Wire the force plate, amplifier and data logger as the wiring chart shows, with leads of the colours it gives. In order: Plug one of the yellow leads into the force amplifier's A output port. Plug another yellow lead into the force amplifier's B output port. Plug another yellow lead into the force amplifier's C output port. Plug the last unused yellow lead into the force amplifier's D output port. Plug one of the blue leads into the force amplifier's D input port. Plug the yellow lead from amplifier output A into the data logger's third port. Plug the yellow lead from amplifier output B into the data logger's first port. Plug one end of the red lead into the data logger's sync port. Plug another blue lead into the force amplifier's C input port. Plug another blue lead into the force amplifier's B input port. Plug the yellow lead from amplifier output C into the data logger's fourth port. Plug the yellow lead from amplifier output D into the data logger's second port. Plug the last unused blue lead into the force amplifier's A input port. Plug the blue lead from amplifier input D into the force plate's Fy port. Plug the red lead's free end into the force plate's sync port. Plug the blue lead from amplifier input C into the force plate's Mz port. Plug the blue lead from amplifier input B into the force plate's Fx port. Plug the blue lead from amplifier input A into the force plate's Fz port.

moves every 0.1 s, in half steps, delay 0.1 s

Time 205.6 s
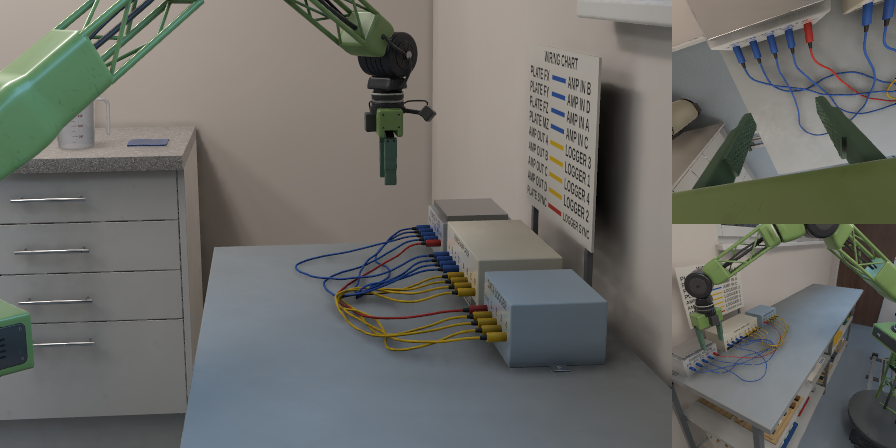C513 R525598772500600500506500400079e452484698

hold
hold
hold
hold
hold
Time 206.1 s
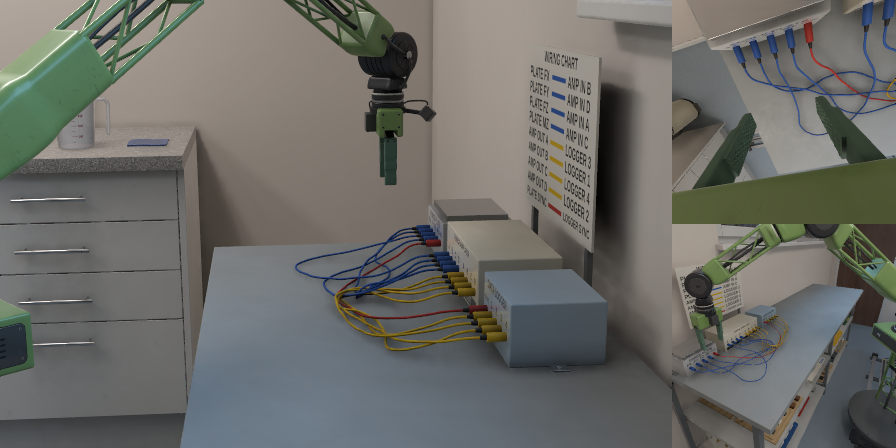C513 R525598772500600500506500400079e452484698

hold
hold
hold
hold
hold
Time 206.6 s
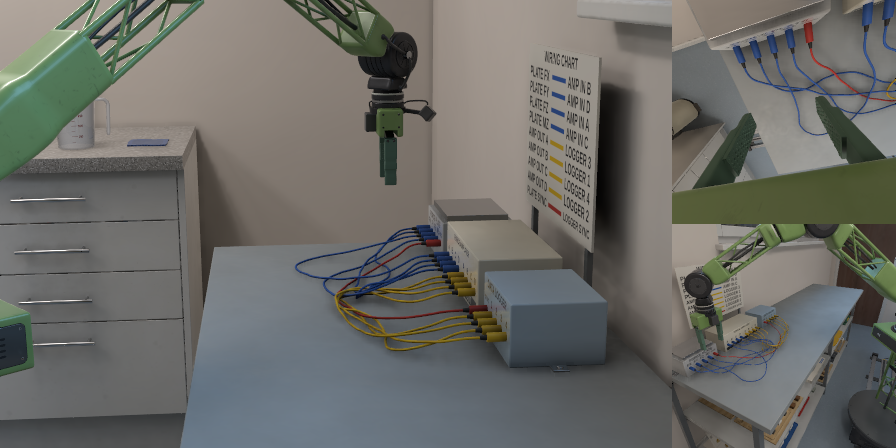C513 R525598772500600500506500400079e452484698

done
